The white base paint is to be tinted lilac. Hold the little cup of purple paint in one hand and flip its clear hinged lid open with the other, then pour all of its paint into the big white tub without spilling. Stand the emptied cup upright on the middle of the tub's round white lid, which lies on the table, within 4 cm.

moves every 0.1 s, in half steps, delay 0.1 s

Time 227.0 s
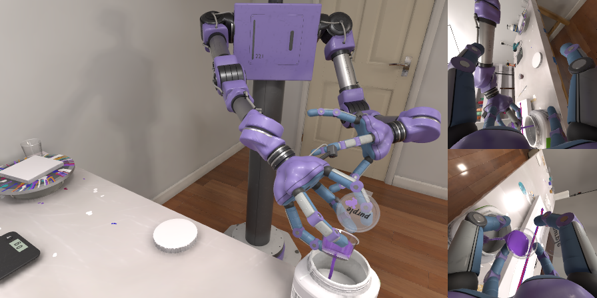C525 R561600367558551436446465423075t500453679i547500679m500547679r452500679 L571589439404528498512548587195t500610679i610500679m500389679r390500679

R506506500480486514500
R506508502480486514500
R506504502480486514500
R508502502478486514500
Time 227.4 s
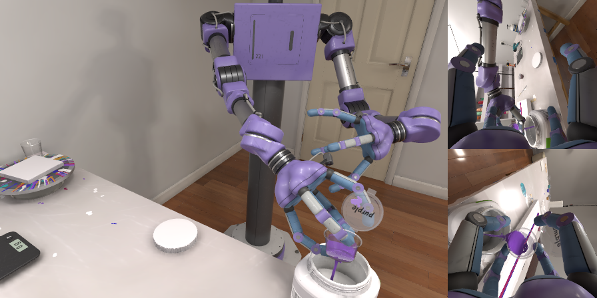C525 R562601367559548435459449425075t500453679i547500679m500547679r452500679 L571589439404528498512548587195t500610679i610500679m500389679r390500679

R506502506478488514500
R504504508478488514500r520513492
R502502510478486516500m486481493
R502502510476486518500
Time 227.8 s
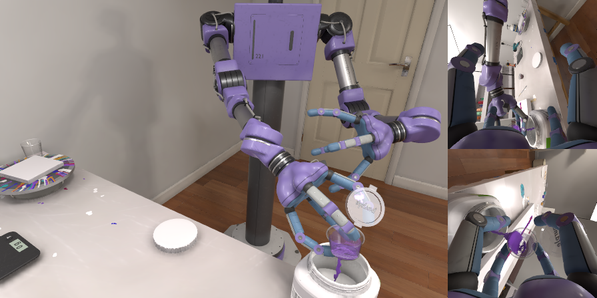C525 R563602368561544434473433431075t500453679i547500679m501547679r452500679 L571589439404528498512548587195t500610679i610500679m500389679r390500679

R502500510476486520500
R502500512476486520500
R500496510474486520500r520514492
R500500512474486520500
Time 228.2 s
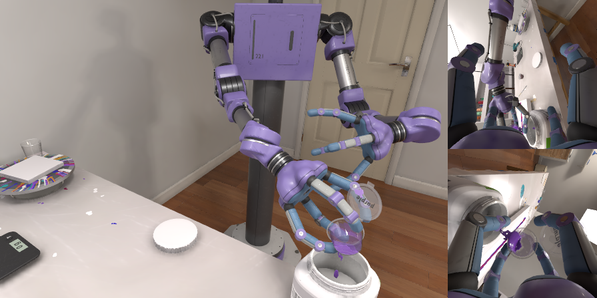C525 R564601370562541432490419443075t500453679i547500679m500547679r452500679 L571589439404528498512548587195t500610679i610500679m500389679r390500679

R500498510472486522500
R500498508472486522500
R498496508472486522500
R496494508472486520500
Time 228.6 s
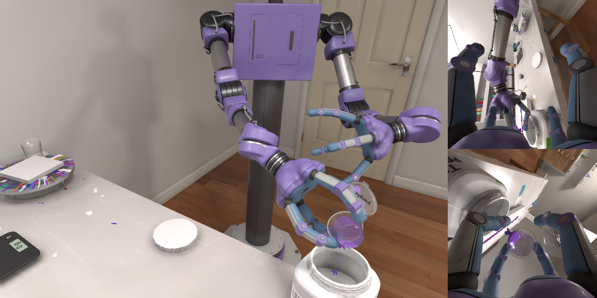C525 R564601372563536431509409461075t500453679i547500679m500547679r452500679 L571589439404528498512548587195t500610679i610500679m500389679r390500679

R496496508472486520500
R496496506472488518500m485480493r521514492
R496498504478492512500
R498502502486496506500
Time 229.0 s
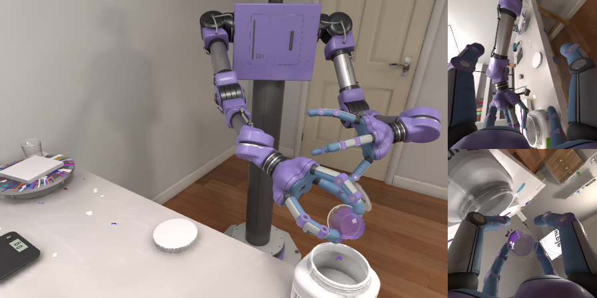C525 R563600373564531430525405481076t500453679i547500679m500548679r452500679 L571589439404528498512548587195t500610679i610500679m500389679r390500679

R498500500492498502500
hold
hold
hold
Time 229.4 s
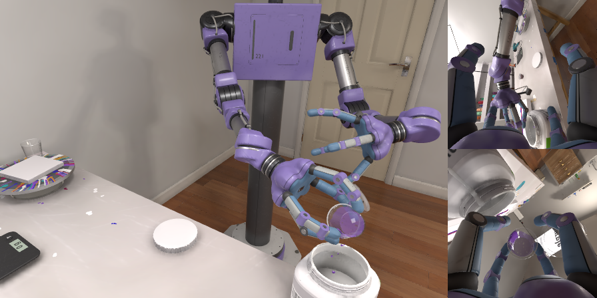C525 R562600374565528429527405487076t500453679i547500679m500548679r452500679 L571589439404528498512548587195t500610679i610500679m500389679r390500679

hold
hold
Rr521515492
Rm485480492
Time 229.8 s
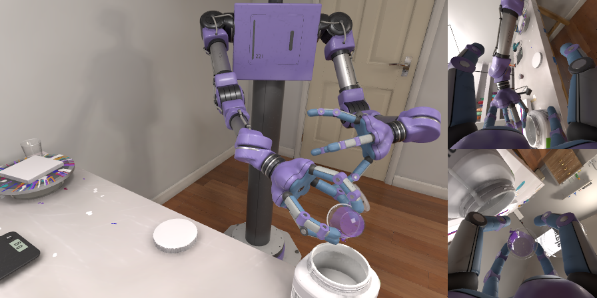C525 R562600374565528429527405487076t500453679i547500679m500548679r452500679 L571589439404528498512548587195t500610679i610500679m500389679r390500679

hold
Rm485479492
hold
hold
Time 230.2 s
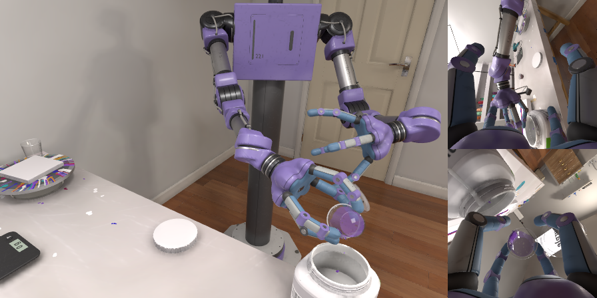C525 R562600374565528429527405487076t500453679i547500679m500548679r452500679 L571589439404528498512548587195t500610679i610500679m500389679r390500679

hold
Rr522515492
hold
hold
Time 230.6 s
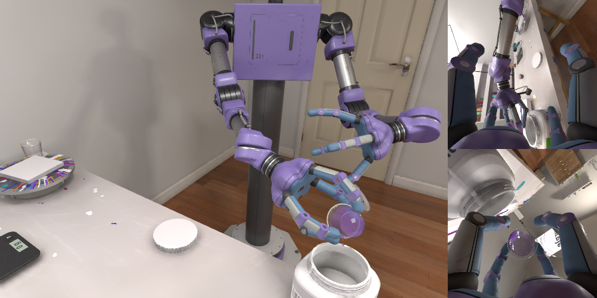C525 R562600374565528429527405487076t500453679i547500679m500548679r452500679 L571589439404528498512548587195t500610679i610500679m500389679r390500679

hold
Rm484479491
hold
hold
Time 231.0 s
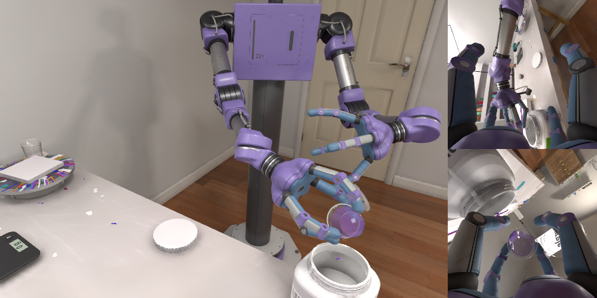C525 R562600374565528429527405487076t500453679i547500679m500548679r452500679 L571589439404528498512548587195t500610679i610500679m500389679r390500679

hold
hold
hold
hold
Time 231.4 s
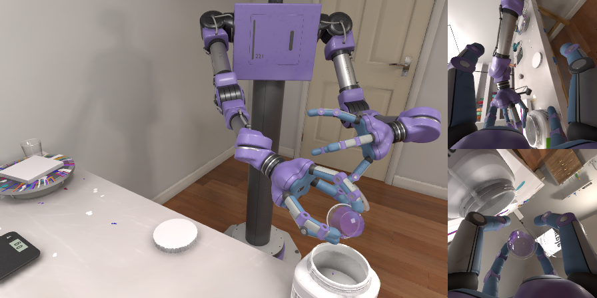C525 R562600374565528429527405487075t500453679i547500679m500547679r452500679 L571589439404528498512548587195t500610679i610500679m500389679r390500679

hold
hold
Rm484479491r522516491
hold
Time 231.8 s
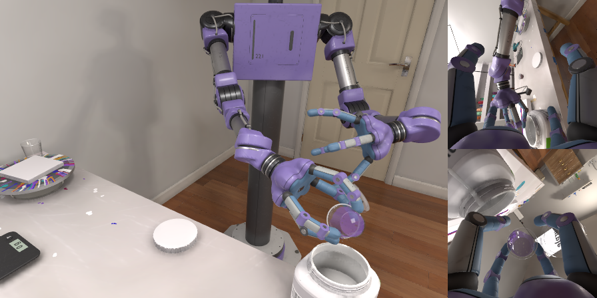C525 R562600374565528429527405487075t500453679i547500679m500547679r452500679 L571589439404528498512548587195t500610679i610500679m500389679r390500679

R502500500504502500500
R502500500510504496500
R504498498516506492500r523516491
R504500496520508488500
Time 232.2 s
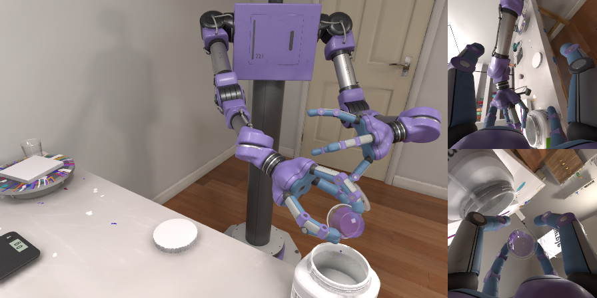C525 R563600374564531430525405481075t500453679i547500679m500547679r452500679 L571589439404528498512548587195t500610679i610500679m500389679r390500679

R504502494524510486500
R504506494526512482500
R504504494526512480500
R504504494526512480500
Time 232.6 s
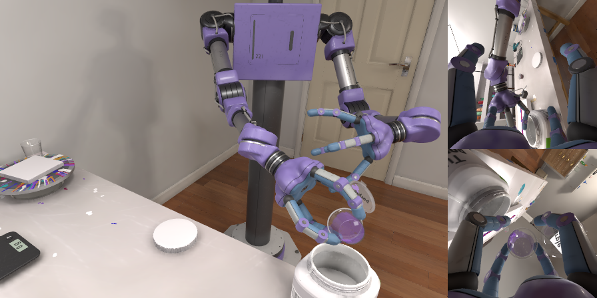C525 R564600372563536431512408463075t500453679i547500679m500547679r452500679 L571589439404528498512548587195t500610679i610500679m500389679r390500679

R502502492526512480500m483479492
R502504492526512482500
R500502490524514482500
R500502490524514480500
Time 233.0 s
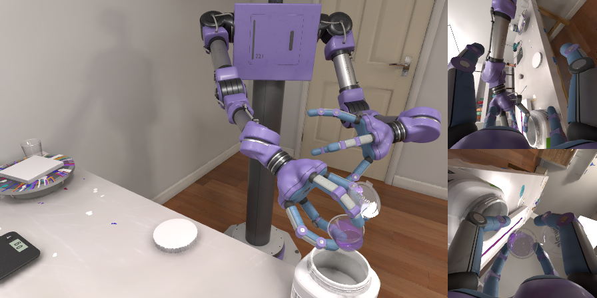C525 R564601371562540432495416446076t500453679i547500679m500548679r452500679 L571589439404528498512548587195t500610679i610500679m500389679r390500679

R498500490524514480500r523516490
R496500490524514480500
R498500490524514480500
R498500488526514482500m483478491
